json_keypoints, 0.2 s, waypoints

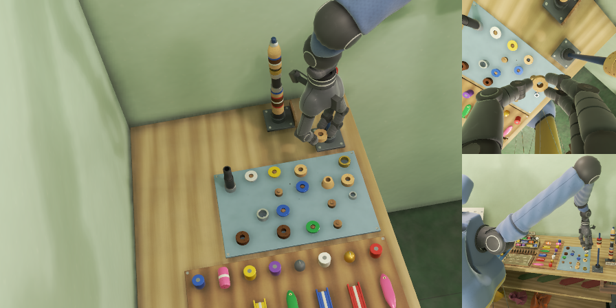R 553 -632 154, 0 -1 -100, -78 -63 0, 21, tips 0 -23 175, 15 20 177, -15 21 177. Base. Camera 696 201 1220, 5 -60 -80, -99 6 -11
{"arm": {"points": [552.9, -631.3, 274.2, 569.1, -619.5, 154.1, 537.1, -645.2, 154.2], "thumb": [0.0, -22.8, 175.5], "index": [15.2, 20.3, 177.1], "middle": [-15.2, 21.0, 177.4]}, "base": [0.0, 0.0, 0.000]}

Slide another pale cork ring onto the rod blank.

{"arm": {"points": [555.5, -629.2, 313.3, 565.9, -623.1, 193.2, 543.2, -635.9, 193.4], "thumb": [0.0, -9.7, 170.8], "index": [15.2, 10.6, 174.0], "middle": [-15.2, 10.6, 174.2]}}
